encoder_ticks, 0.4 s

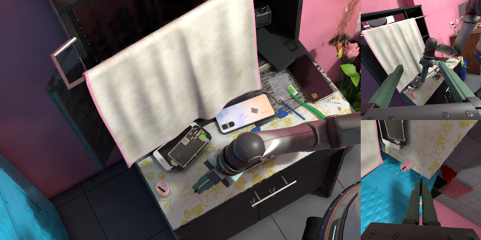R joints 23 13 -30 117 -160 94 153, 472 -76 132, 50 26 -82, -82 44 -36, 4. L joints 23 51 -8 107 134 -71 105, 403 157 350, 5 -100 -7, -97 -3 -24, 80. Torso joints 292. Camera 221 357 1518, 23 -39 -89, -95 -29 -12
2309,2201,1704,3379,226,3116,3789,4,2305,2625,1953,3263,3568,1238,3241,80,292

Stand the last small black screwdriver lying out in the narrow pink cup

2294,2168,1802,3312,275,3031,3823,0,2305,2625,1953,3263,3568,1238,3241,80,292
